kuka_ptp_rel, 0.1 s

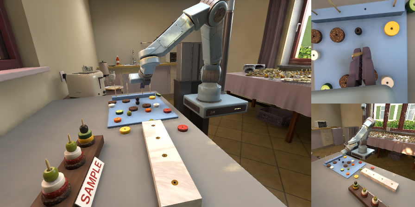R joints 32 39 -49 108 -33 59 -89, 128 -461 109, -66 -10 -75, -15 99 0, 3. Torso joints 483. Camera 903 -577 269, -92 22 -32, 24 97 -4

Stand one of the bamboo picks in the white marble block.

PTP_REL {A1 -1.54, A2 0.83, A3 0.61, A4 -1.86, A5 0.17, A6 2.01, A7 -0.26}
GRIP(0.0)
